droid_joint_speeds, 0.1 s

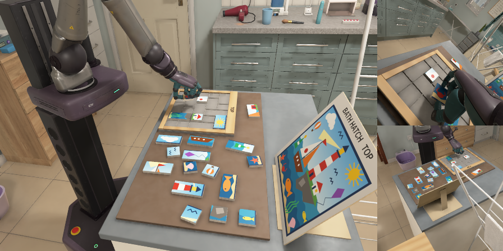R joints -5 33 38 133 40 -24 -49, 352 267 53, -1 1 -100, 78 62 0, 22, tips 17 21 106, 17 72 107, 6 45 63, -10 42 56, -22 42 51. Torso joints 719. Camera 883 -477 579, -48 66 -58, 83 55 -5

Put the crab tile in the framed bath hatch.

[-0.52, 0.25, 0.09, -0.04, 0.53, -0.65, 0.34, 0.92, 0.000, 0.000, 0.000, 0.000, 0.000, 0.000, 0.000, 0.000, 0.000, 0.000, 0.000, 0.000, 0.000, 0.000, 0.000, 0.000]
